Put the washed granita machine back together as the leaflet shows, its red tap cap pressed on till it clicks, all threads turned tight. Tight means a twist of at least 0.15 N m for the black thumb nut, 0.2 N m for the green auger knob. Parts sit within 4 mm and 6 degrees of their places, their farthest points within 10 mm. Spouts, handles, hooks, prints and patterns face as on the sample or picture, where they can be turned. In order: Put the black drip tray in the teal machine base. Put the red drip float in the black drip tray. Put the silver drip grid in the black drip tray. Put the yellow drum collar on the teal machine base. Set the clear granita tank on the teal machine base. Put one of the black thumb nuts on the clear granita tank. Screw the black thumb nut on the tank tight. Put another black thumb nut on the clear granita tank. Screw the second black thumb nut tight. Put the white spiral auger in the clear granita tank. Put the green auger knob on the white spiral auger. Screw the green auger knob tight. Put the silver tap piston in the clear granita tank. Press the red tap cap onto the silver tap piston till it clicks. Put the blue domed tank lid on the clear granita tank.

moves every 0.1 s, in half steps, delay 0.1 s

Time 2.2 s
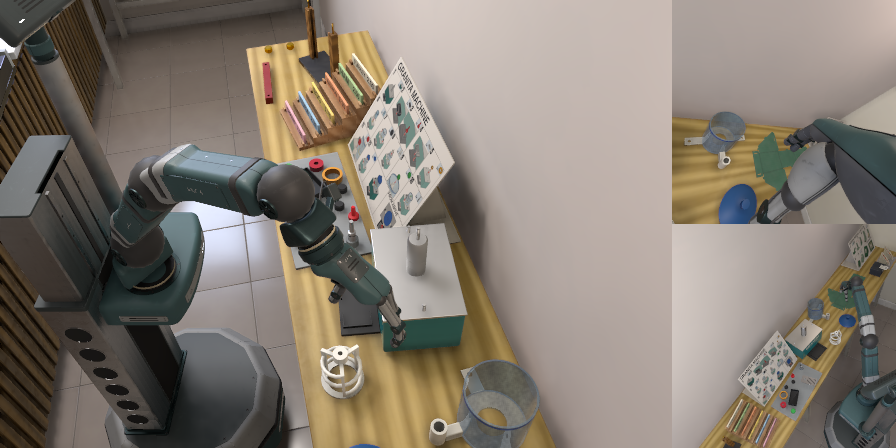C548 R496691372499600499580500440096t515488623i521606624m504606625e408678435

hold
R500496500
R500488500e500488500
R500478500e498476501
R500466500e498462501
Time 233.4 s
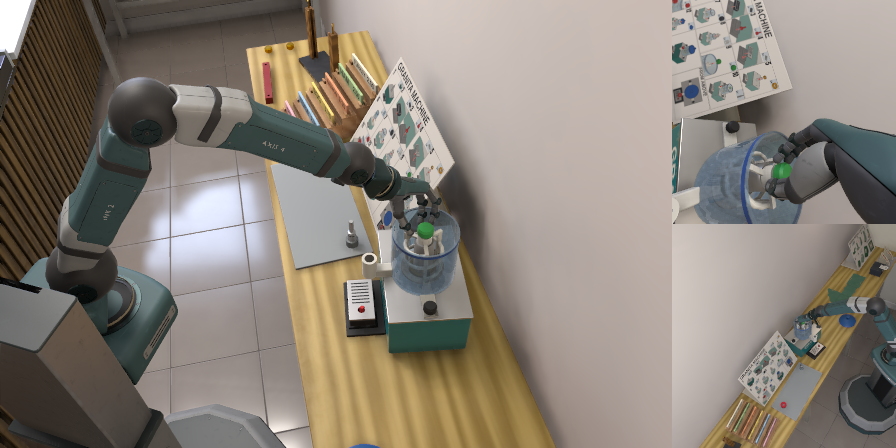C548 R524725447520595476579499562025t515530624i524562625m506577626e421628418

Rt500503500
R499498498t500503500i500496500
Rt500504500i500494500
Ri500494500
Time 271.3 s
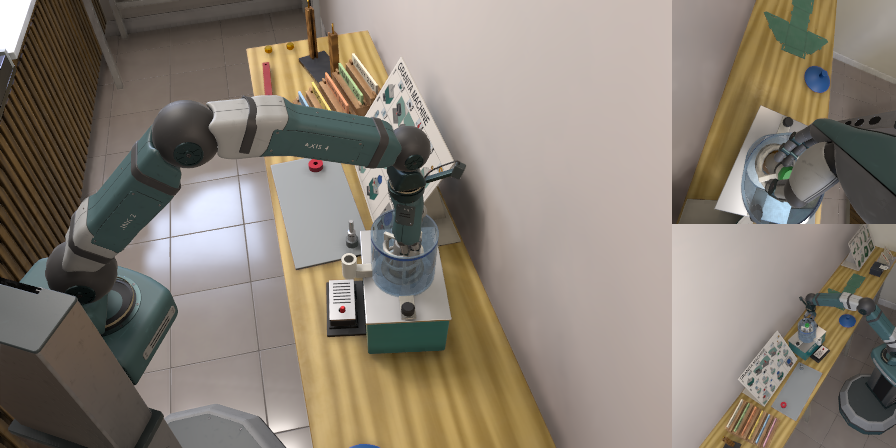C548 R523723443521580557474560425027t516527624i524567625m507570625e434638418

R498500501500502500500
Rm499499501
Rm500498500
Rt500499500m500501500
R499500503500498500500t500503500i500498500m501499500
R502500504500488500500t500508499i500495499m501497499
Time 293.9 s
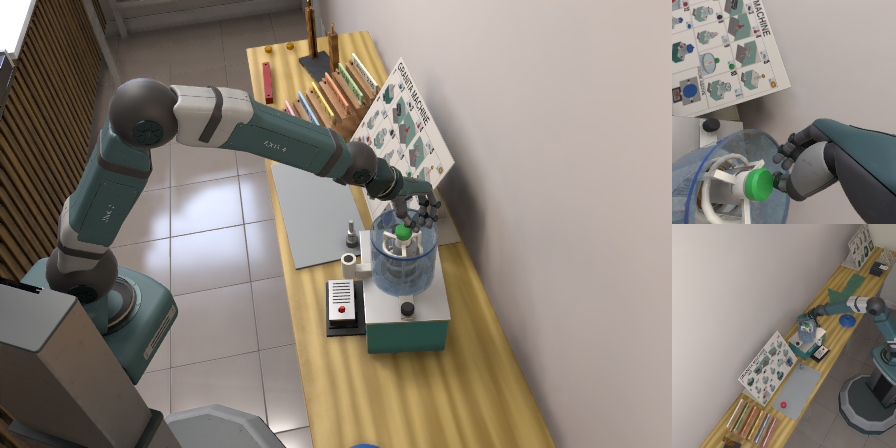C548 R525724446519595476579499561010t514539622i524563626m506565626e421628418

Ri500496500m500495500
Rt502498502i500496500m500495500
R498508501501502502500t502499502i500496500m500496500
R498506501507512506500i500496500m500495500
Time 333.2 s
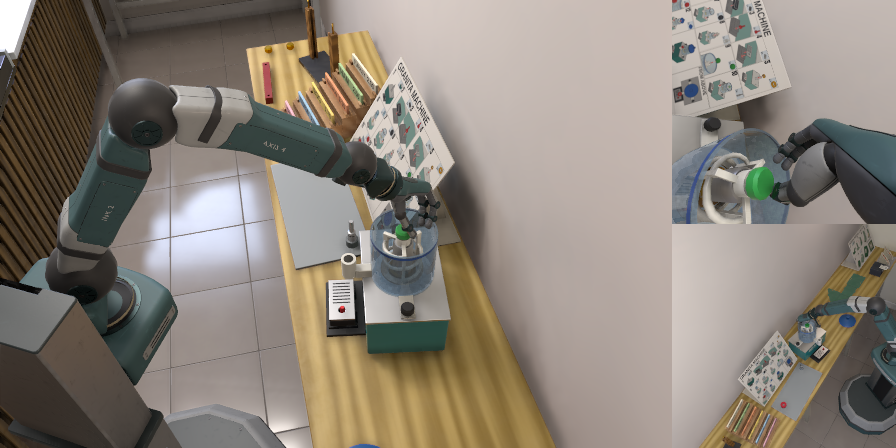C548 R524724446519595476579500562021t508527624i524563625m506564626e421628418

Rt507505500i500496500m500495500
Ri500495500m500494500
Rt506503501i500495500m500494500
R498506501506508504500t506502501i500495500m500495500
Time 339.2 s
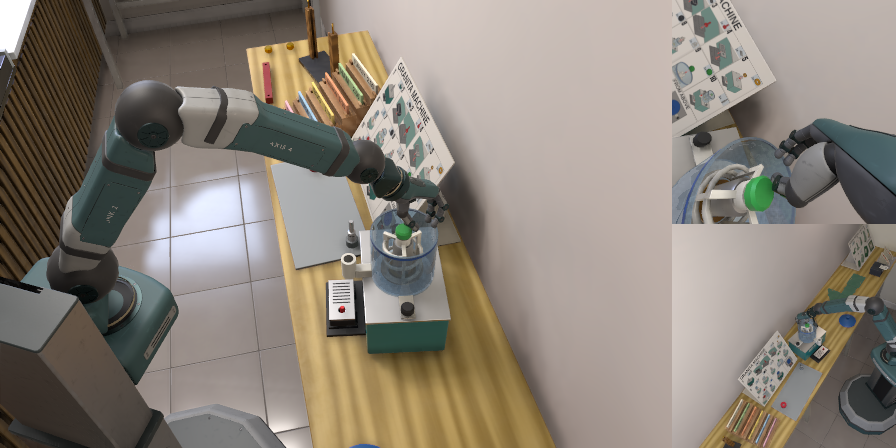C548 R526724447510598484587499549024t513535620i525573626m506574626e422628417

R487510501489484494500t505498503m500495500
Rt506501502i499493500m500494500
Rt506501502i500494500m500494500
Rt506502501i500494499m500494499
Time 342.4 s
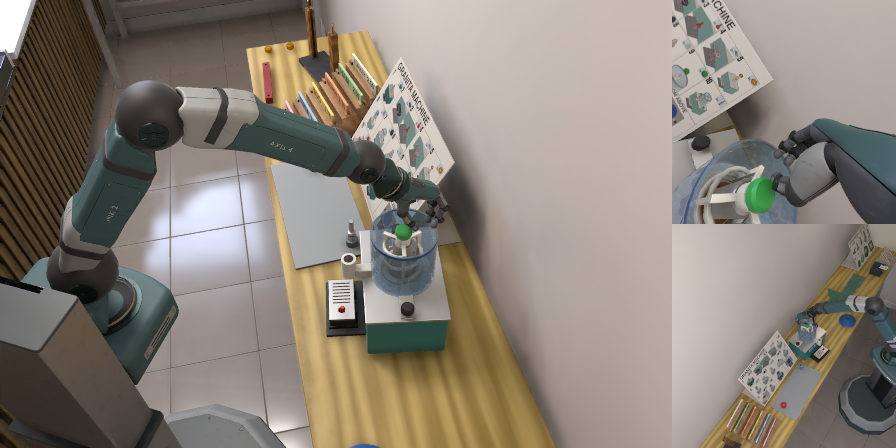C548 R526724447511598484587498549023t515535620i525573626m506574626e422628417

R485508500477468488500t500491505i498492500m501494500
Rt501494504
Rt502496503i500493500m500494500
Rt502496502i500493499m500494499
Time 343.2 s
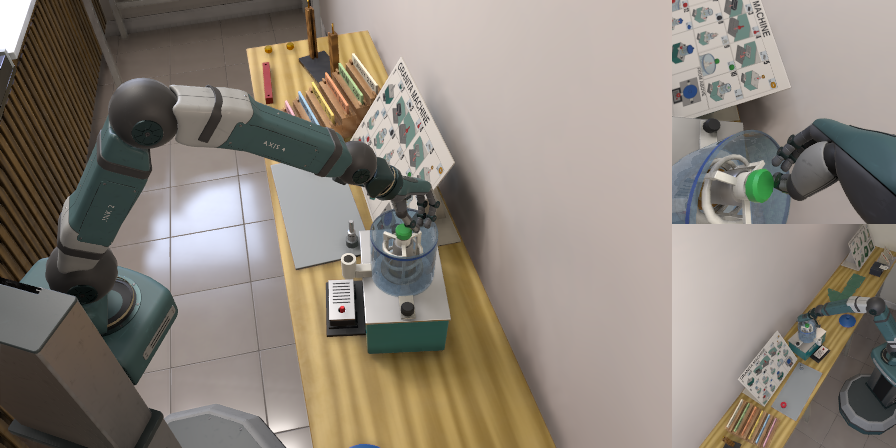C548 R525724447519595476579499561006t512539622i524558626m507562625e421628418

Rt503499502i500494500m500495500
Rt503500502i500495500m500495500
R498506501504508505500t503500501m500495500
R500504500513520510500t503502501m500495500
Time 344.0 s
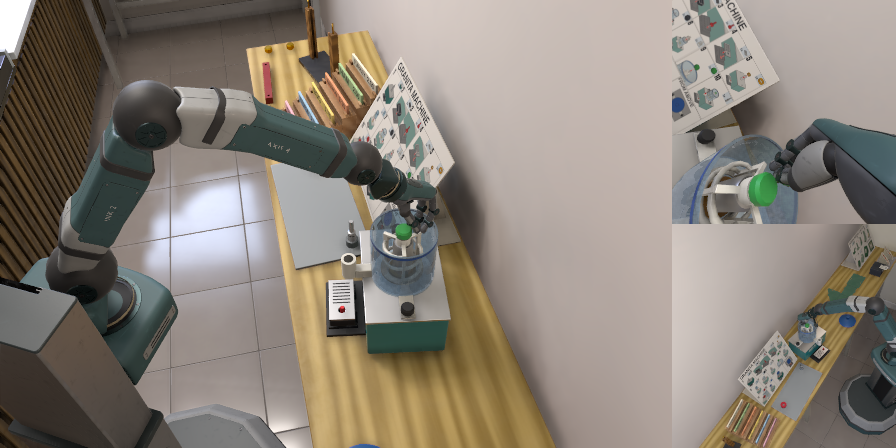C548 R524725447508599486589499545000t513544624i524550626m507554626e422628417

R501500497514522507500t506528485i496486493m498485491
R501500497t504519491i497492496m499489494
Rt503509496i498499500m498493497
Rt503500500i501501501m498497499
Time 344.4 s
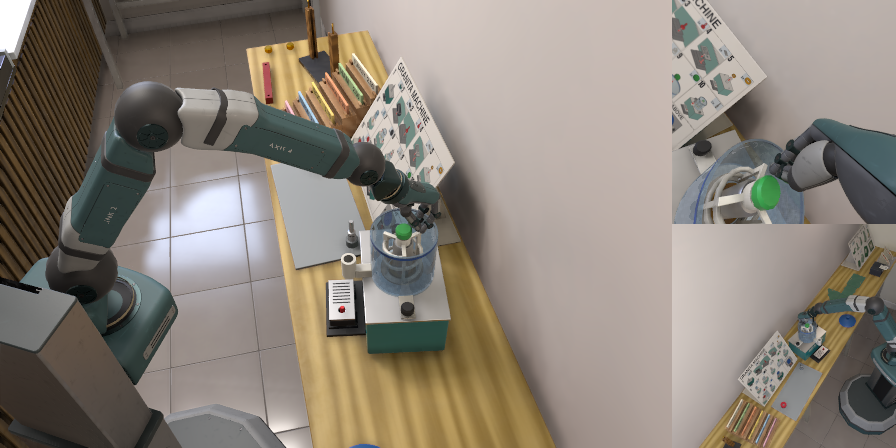C548 R524725446502600494594500534000t513548622i523546624m508554626e423629417

Rt503495501i501503502m498499500
Rt502495500i501503501
hold
hold
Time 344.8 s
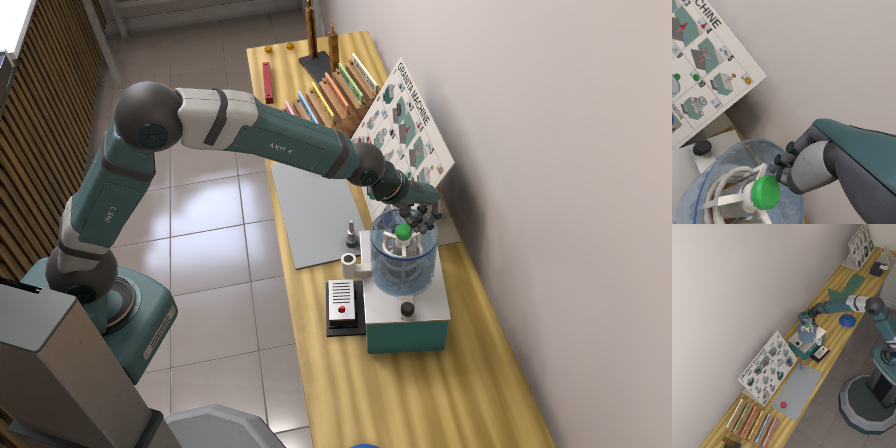C548 R524725446502600494594500534000t513545622i524547625m506554626e423629417

Ri502503501
R498498501t502495501i504510503m500502500
Rt502485502i503517503m500511500
R498498501499498498500t502476502i503524502m500519501
R498502501489482494500t501475502i501521501m500518500
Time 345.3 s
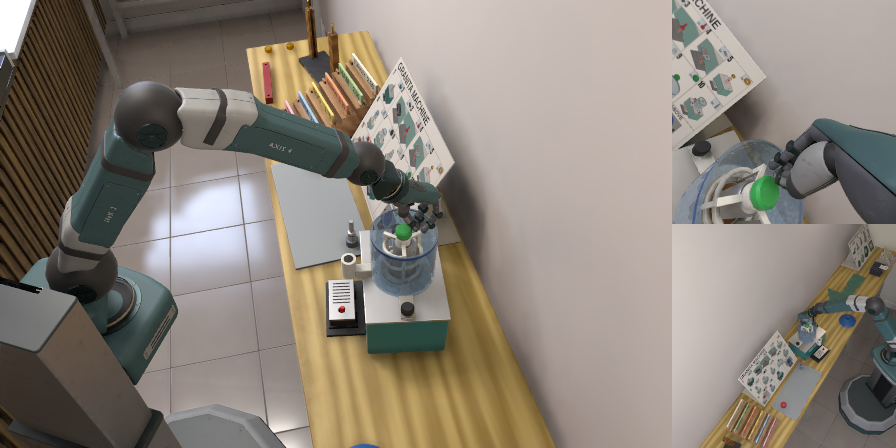C548 R525724447503600494594500534005t514541620i526559628m506563626e423629417

R493504503476466490500t501473503i501515498
R488504503470458487500t501472504i498508498
R485504500471458484500t500487505i498491499m501495500
R486506497480472489500t499491505i498492500m501495500
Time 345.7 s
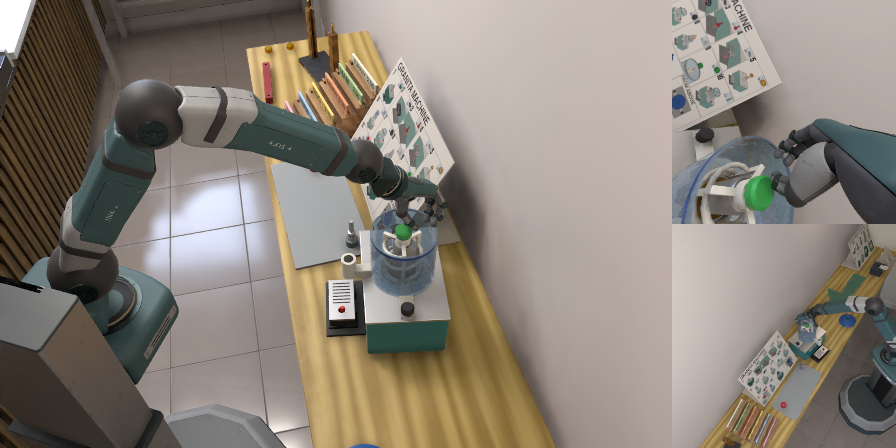C548 R526724447514597480584499555021t517537620i526572626m506574626e422628418

Rt498492505i499493500m500494500
R492508497t498492504i499492500m500494500
Rt500494503i499492499m500494499
Rt501496502i499492499m500494499
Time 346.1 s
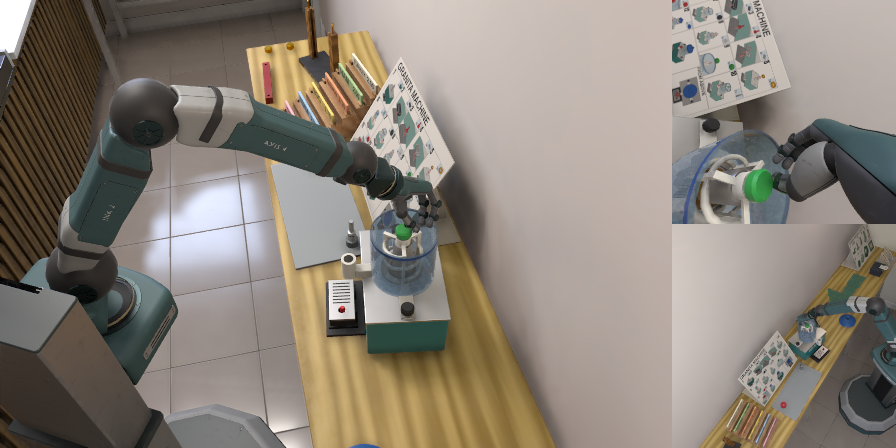C548 R525724446519595476579500561011t513538622i524562626m506566626e421628418

Rt502498502i500492499m500494499
Rm500495500
Rt503498502i500495500m500496500
Rt503500502m500496501
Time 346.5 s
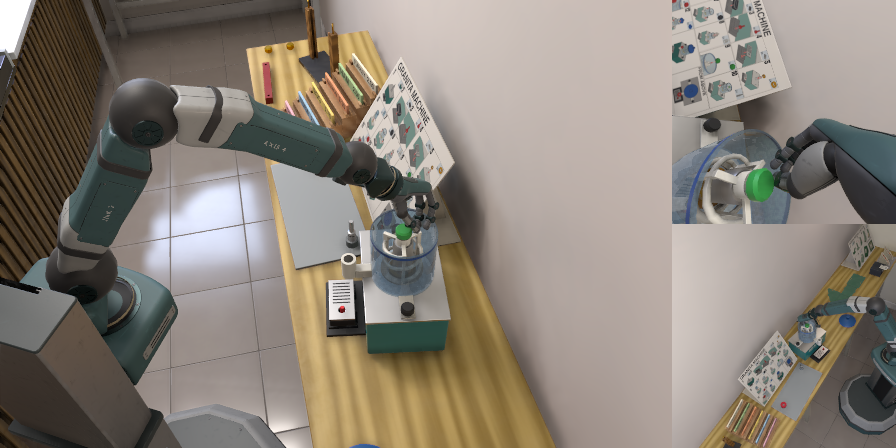C548 R525724446519595476579500562002t513540623i524553625m506559625e421628418

R496506502501502502500m500495500
R497506499509512505500t503502501m500495500
R499504498515522511500t503502501m500494500
R501504497518528512500t503507498i499495498m500496498
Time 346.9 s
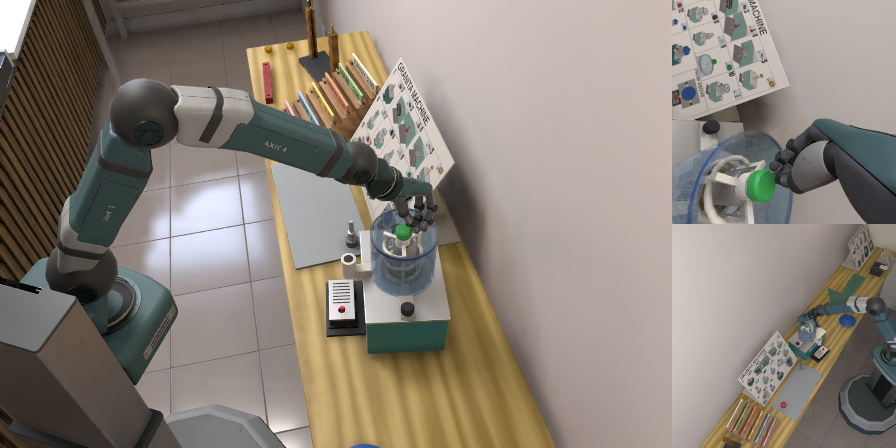C548 R524724446514597480583499555000t513543624i524551626m506554626e422628417

R501502497520530511500t505519492i497489496m499490495
R501502497520530511500t507531483i495484492m498484490
R501500497519528509500t505525487i496488494m499487492
R501500497513518505500t504516493i497493497m499490495
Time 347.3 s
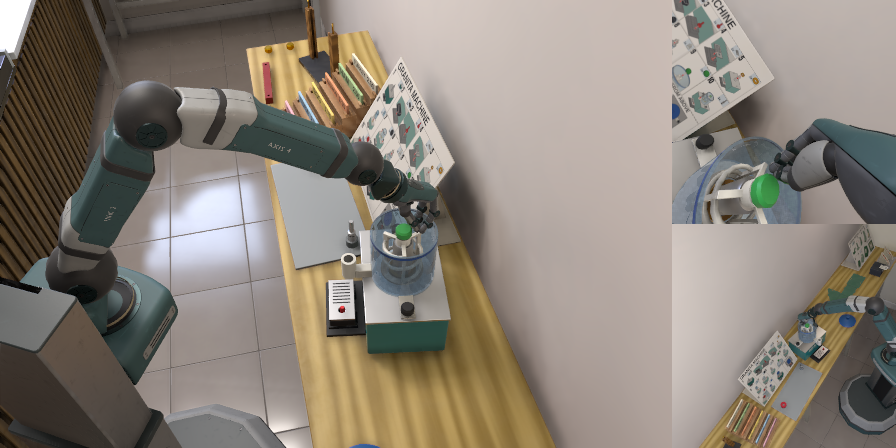C548 R524725447504599490592500539000t514547622i524547624m507553625e423629417

Rt503507496i499498499m498495497
Rt503498499i502500500m496498499
R500500500500500500500t503497500i502501501m498499500
Rt502497500
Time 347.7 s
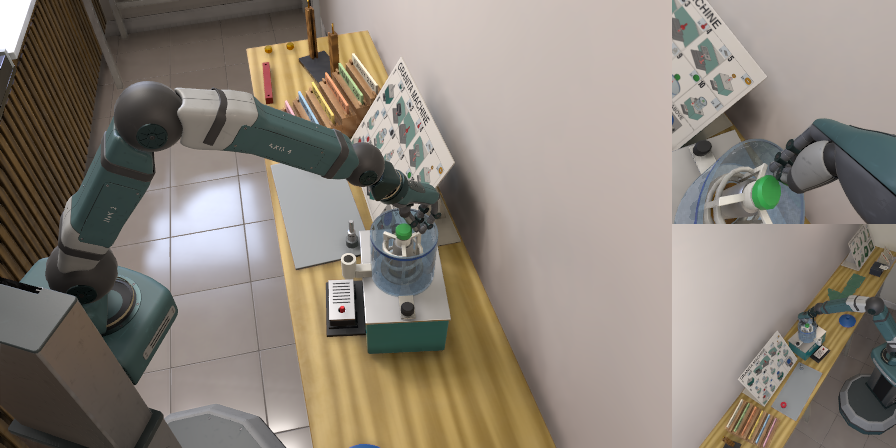C548 R524725447502600494594500534000t514545622i524549625m506554625e423629417

hold
hold
R499498498t502496501i500501500m500501500
Rt502487502i501509501m501509500
Rt501478502i501519501m501518501
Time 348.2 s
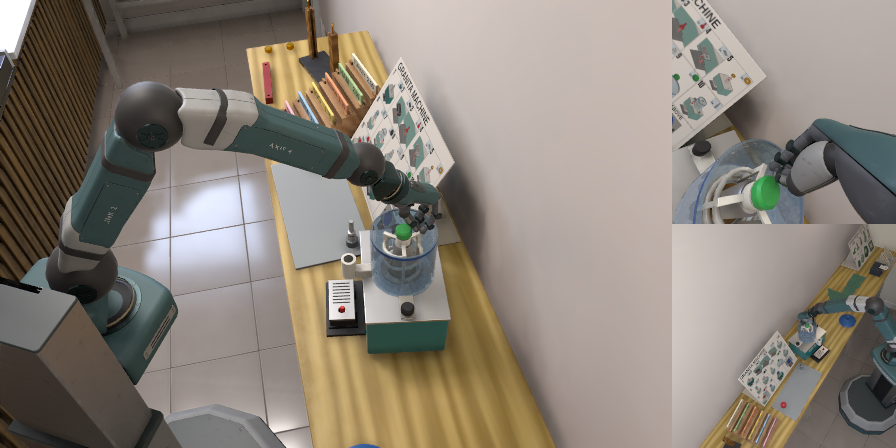C548 R524725446502600494594500534000t515544622i525551626m506554626e423629417

R498500501497496499500t501475502i501520501m500519500
R494502502489482494500t500473503i500514499
R490504502478466490500t500472504i499508499
R486504502470458487500t499470504
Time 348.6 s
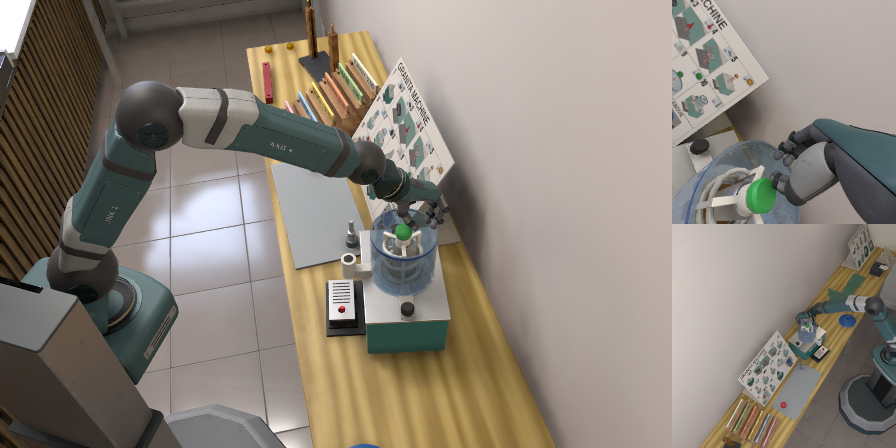C548 R526724447506599489591499541020t516537620i526570626m506573626e423629417

R485506500471458484500t498487505i499493500m500494500
R486508497480472489500t498491505i499493500m501494500
Rt497493504i499493499m501494499
R492510497t498493503i499492499m500494499
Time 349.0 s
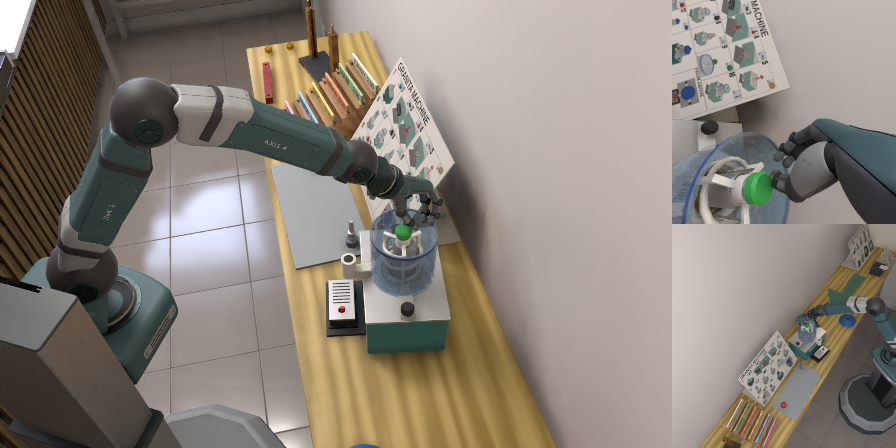C548 R525724447519595476579499561013t516540621i524566626m506569626e421628418

Rt500495503m500494500
Rm500495500
Rt502497502i500496500m500495500
Rt503499502i500496501m500494500
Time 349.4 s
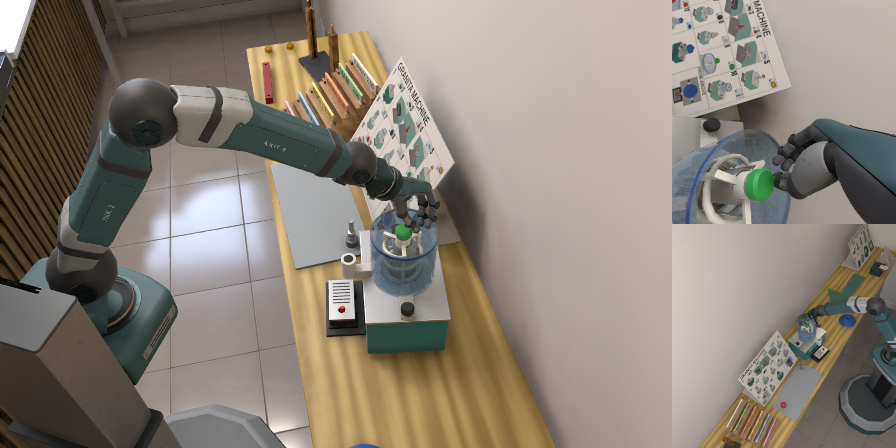C548 R525724446519595476579499561006t513540623i524559625m506562625e421628418

Rt503499502i500496500
Rt503500502i500495500m500495500
R496504502501502502500t503502501i500494500m500494500
R498504501507512506500t503502501i500495500m500494500
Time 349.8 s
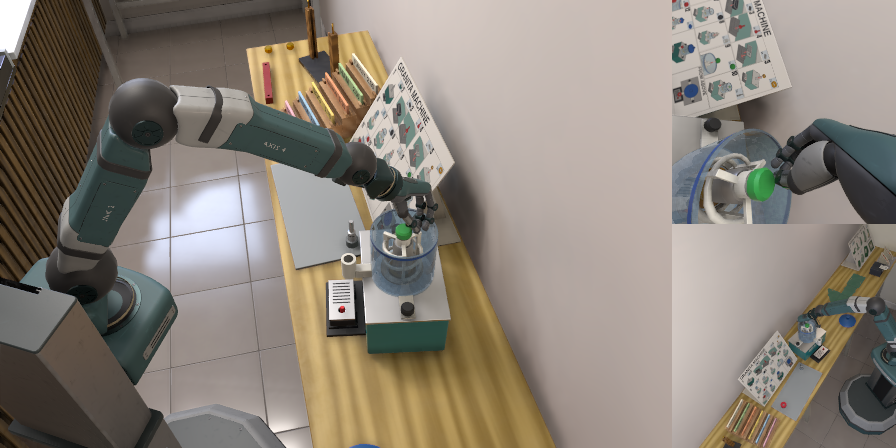C548 R524724446519595476579500561000t512542624i524554626m506556626e421628418

R502504499515522511500m500494500
R501502497518528512500t503508498i499494498m500495498
R501502497520530511500t504519492i497490496m499490494
R501500497519530509500t503511496i499494498m499494496
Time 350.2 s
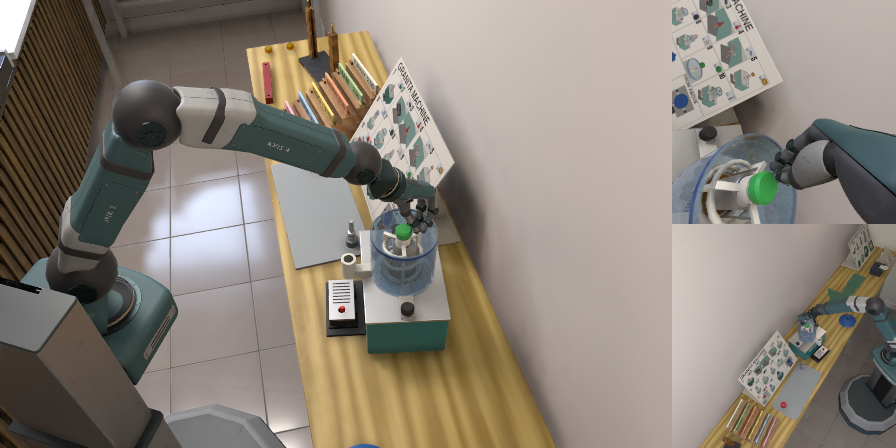C548 R524725446509598484587500549000t513544624i524550625m507553626e422628417

R501500497518528507500t502505498i499498499m499497498
R501500497513518505500t502501500i500499500m500498499
R501500497505508502500t502501499m500498499
Rt502502499
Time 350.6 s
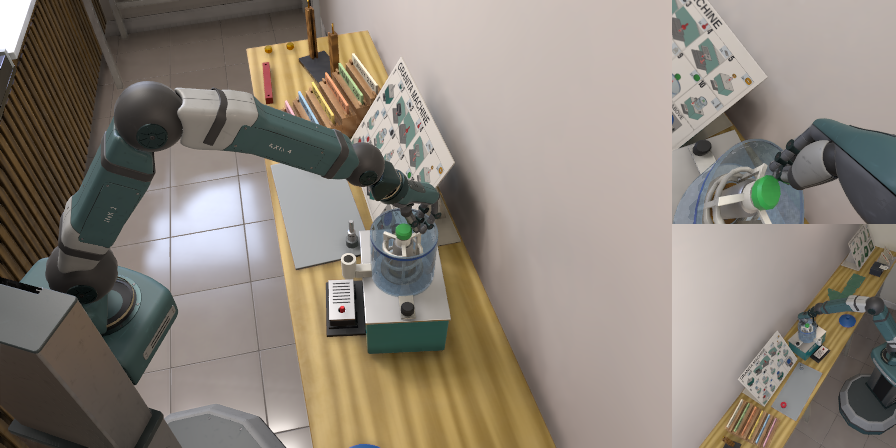C548 R524725446502600494594500534000t514545624i524551626m507554626e423629417

Rt502501499
Rt502502499
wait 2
R498498501t502500500i500501500m500500499
Rt501490501i501510501m500508500
Rt501479501i501519500m500517500
R498500501497498499500t501475501i501522500m500517500
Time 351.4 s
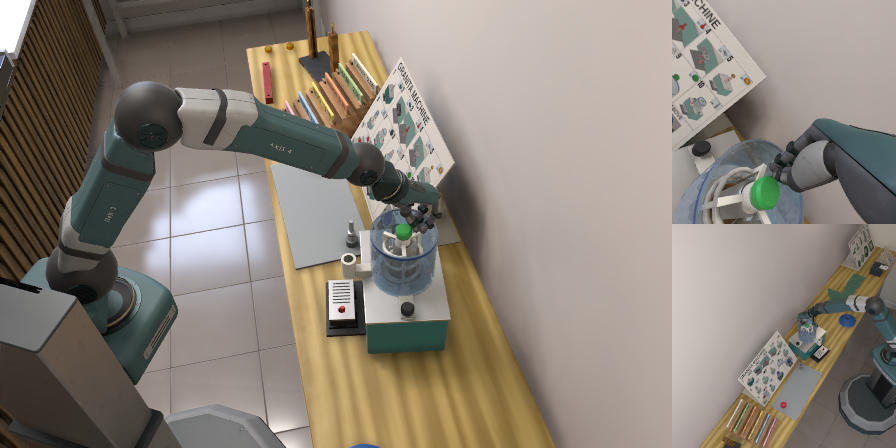C548 R525725446503600494594500534000t514544623i524552626m507558626e423629417

R496500502487482495500t501473502i500517499m500513500
R490502502476466490500t501471502i500510499
R487504501470458487500t500469503
R485506500471458484500t499488505i499492500m500494500
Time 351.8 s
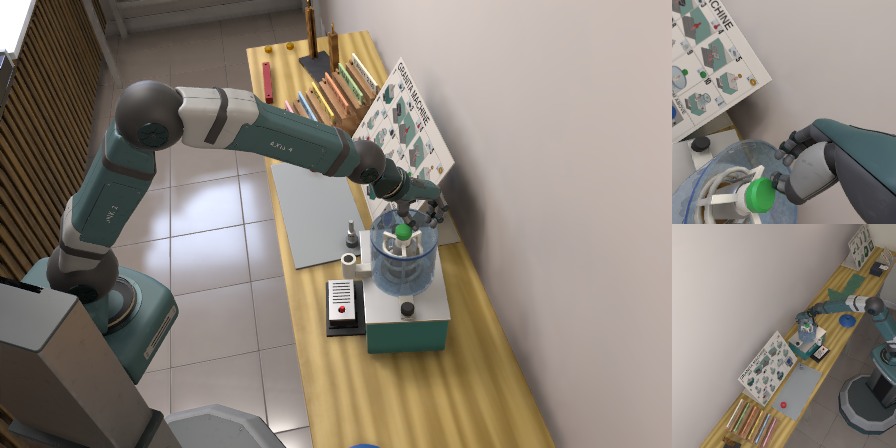C548 R525724447508599487589499545021t516537620i524572626m507573626e422628417

R484508498480472489500t498492505i499493500m500494500
Rt498493504i500493499
Rt499494503i500492499m500494499
R497508497t499494503m500494500
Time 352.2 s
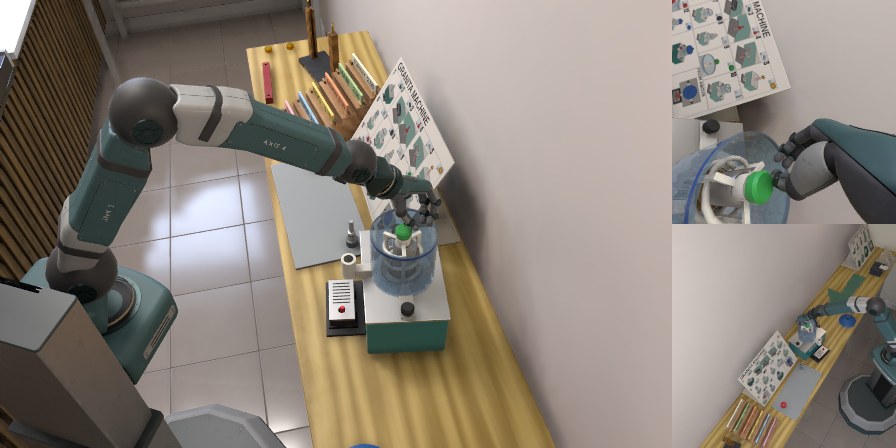C548 R525724447519595476579499561011t516541621i524565625m507568626e421628418

R496508500m500494500
Rt501496503i500495500m500495500
Rt501498502i500495500m500494500
Rt502499502i500495500m500494500
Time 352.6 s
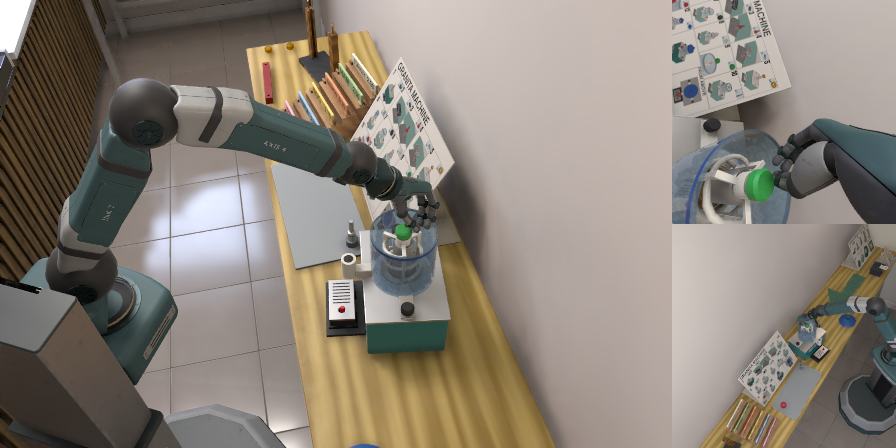C548 R525724447519595476579500561005t513540623i524559625m507561626e421628418

Rt502500501i500495500m500495500
R497504499501502502500t502501501i500495500m500494500
R499504498509512505500m500497500
R502504499515522511500t503507498i499495498m499495498
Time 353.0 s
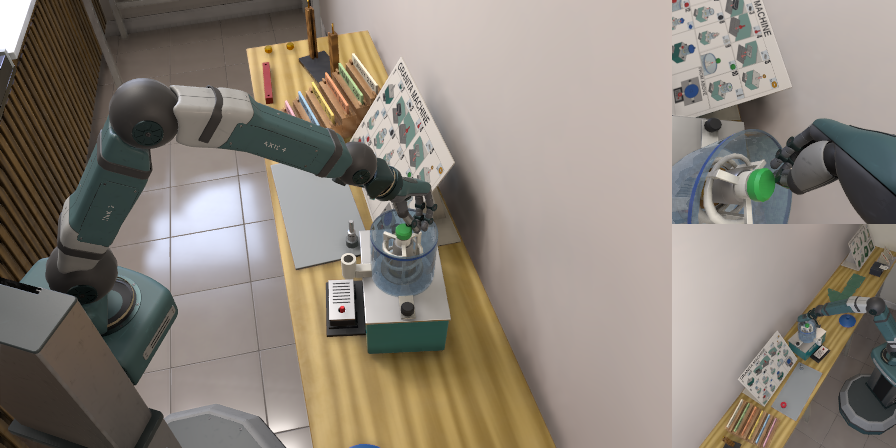C548 R524724446519595476579500561000t513542623i524553626m507555626e421628418

R502502499518528512500t505521491i497489495m499488493
R501502497520530511500t507532483i495484492m498482490
R501498497521530508500t505525487i497488494m498486492
R503498497518528507500t503517493i497493497m498490495
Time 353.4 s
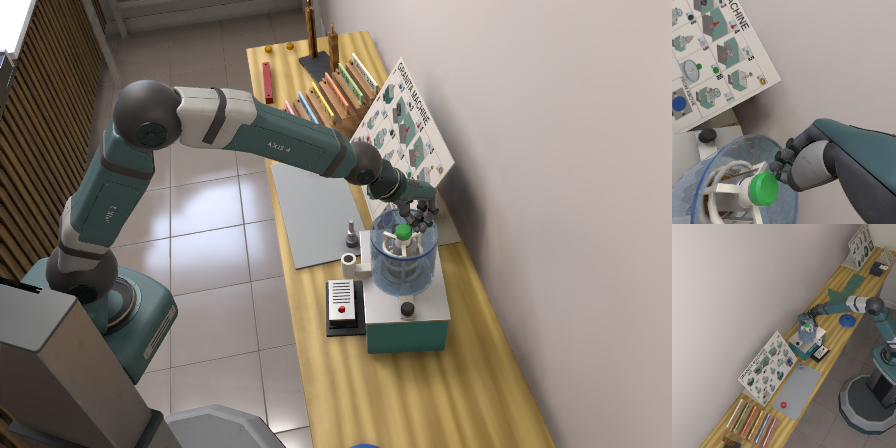C548 R524725447508599486589500546000t514546623i524549624m507553625e422628417

R501500497511518506500t502507497i497499500m498494497
Rt501499499i498502501m496498499
Rt502497500i500501501m498499500
hold
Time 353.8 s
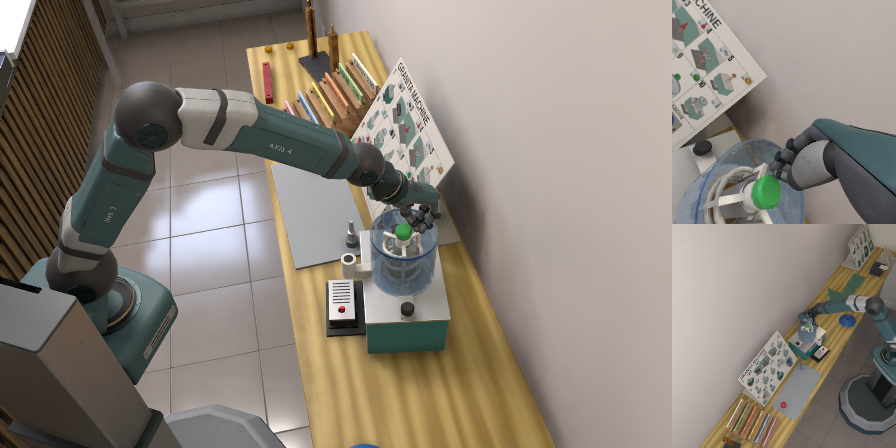C548 R524725446502600494594500534000t514546623i524550625m506553626e423629417

Rt502498500
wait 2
R500498500t501497501i501502500m500500499
Rt501487502i502511502m500509500
Rt501477502i502519501m500515501
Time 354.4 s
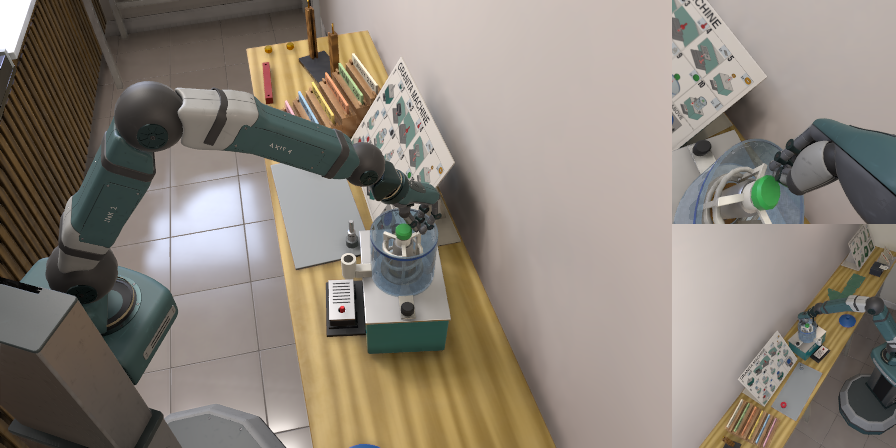C548 R524725446502600494594500534000t515544622i525551626m505554626e423629417

R497500499499498498500t501475501i501520500m501520500
R494502501489482494500t500473502
R490504502476466490500t500472503i498508499m501507499
R488504503470456487500t499470504m500502500
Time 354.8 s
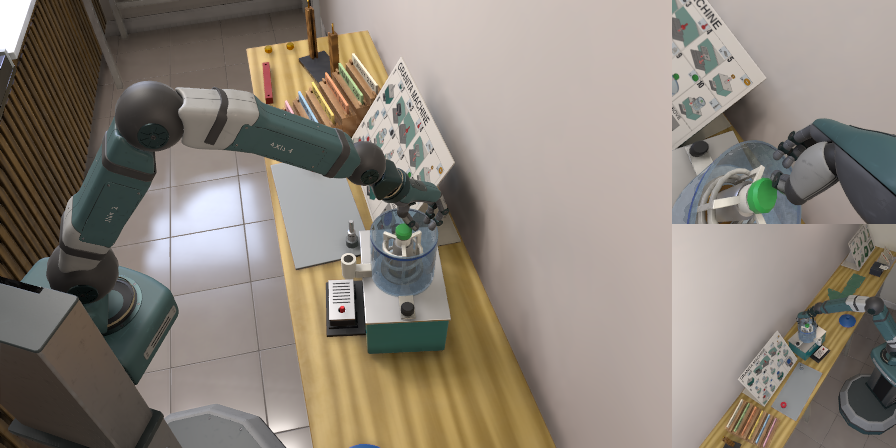C548 R525724447505599491593499538019t516538620i526571626m506572626e423628417

R485506500471458484500t499486505i498493500m500495500
R484508498480472489500t498491505i499494500
Rt497492505i499494500m500494500
R491510495t498492504i500493499m500494499
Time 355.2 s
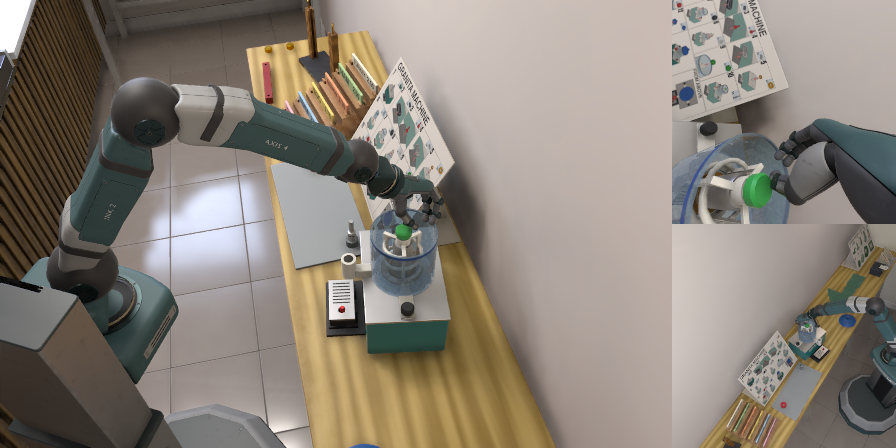C548 R525724447519595477579499561016t517539620i524568626m506570626e421628418

Rt499493504i500494500m500494500
R496508500t501495503i500494500m500495500
Rt502497502i500495500m500495500
Rt502498502i500494500m500495500
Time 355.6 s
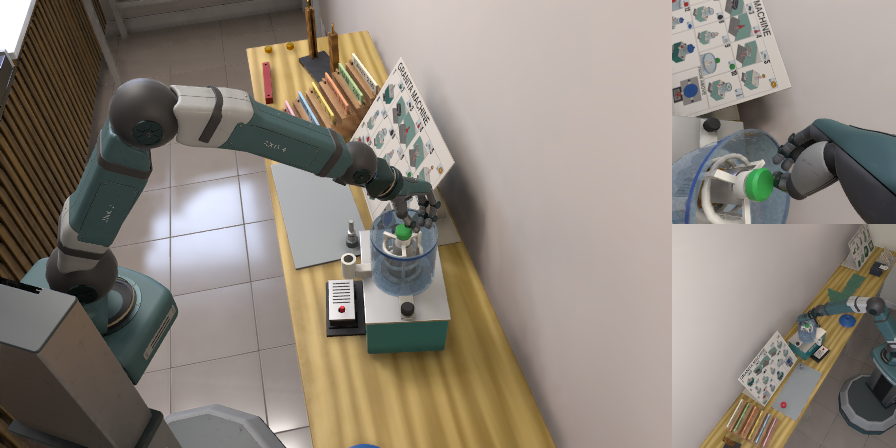C548 R525724446519595476579500562008t513540623i524562626m506564625e421628418

Rt502499502i500494500m500495500
Rt502500502i500494500m500495500
Rt503489501i500504500m500504500
Rt503475500i500518500m500515500
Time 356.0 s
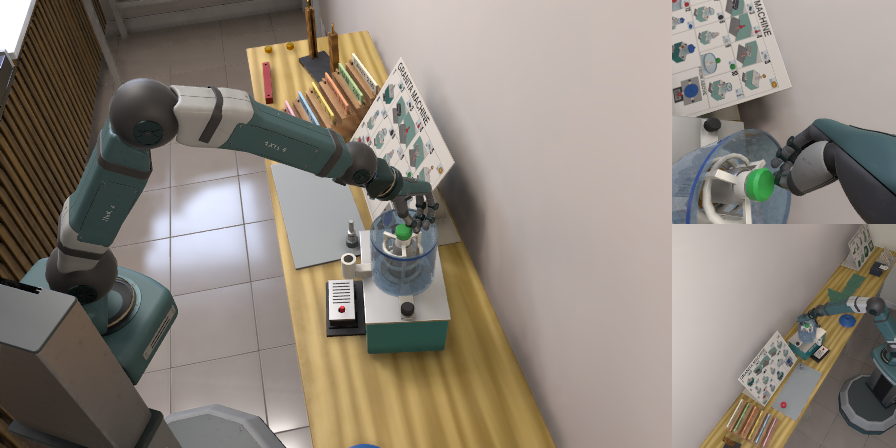C548 R524724446519595476579500562000t513541624i524554626m506557625e421628418

Rt504471500
Rt505470500
Rt506471501
Rt508474501
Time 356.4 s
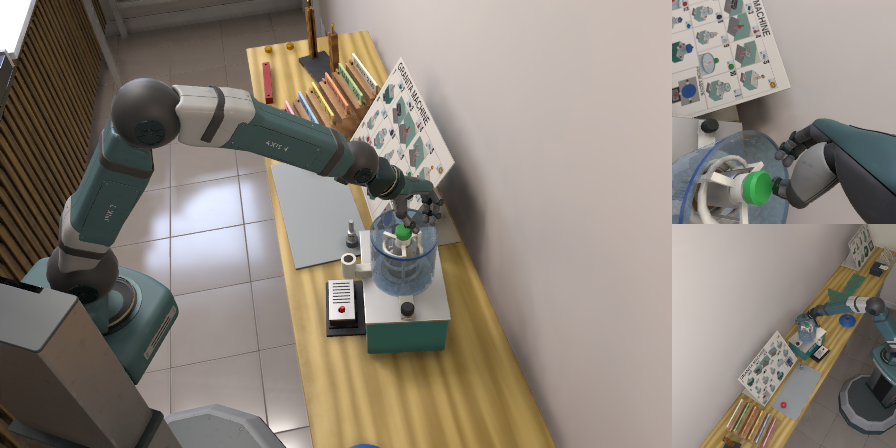C548 R525724447520595476579499562028t511529622i524572626m506572625e421628418

Rt511477501
Rt512483501
R491508499t514488501
Rt513499501
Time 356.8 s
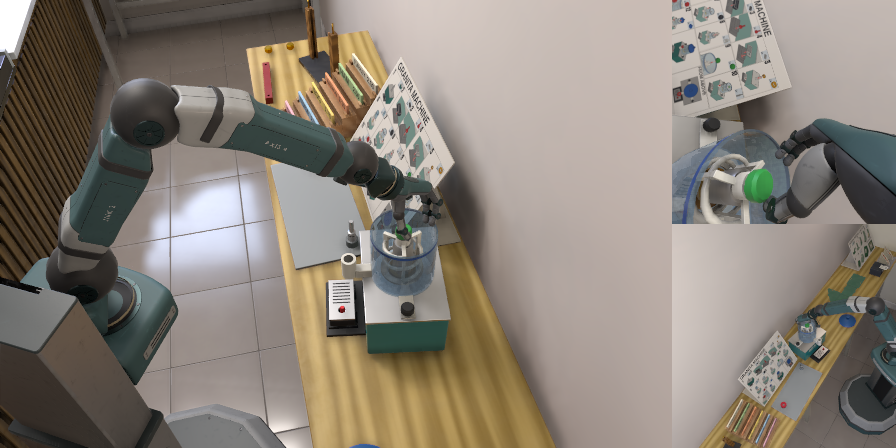C548 R524725446519595476578500562055t514504623i524573626m506573626e421628418

Rt509506501
Rt506510501
R501500502502502499500t505513501
R503500503507508497500t504516501
